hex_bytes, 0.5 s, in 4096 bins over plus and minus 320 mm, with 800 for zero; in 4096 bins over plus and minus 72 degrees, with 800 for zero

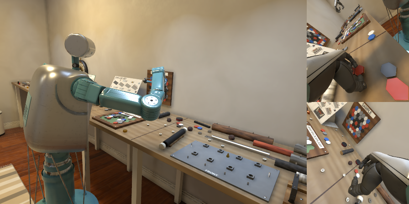R 64 257 1126, 2 100 4, 40 -4 91, 23, tips 17 21 106, 16 73 107, 6 44 74. L -600 442 1567, 4 100 -1, -94 4 34, 15, tips 17 -25 107, 18 -67 108, 7 -44 66. Base. Camera 446, 1 22 97, 100 -5 0

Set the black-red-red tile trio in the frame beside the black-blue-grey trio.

800800800800800800C1C8008008008008008008008008008806DC6517FE8078EFFEF8008008008008008008007F97E7800800800
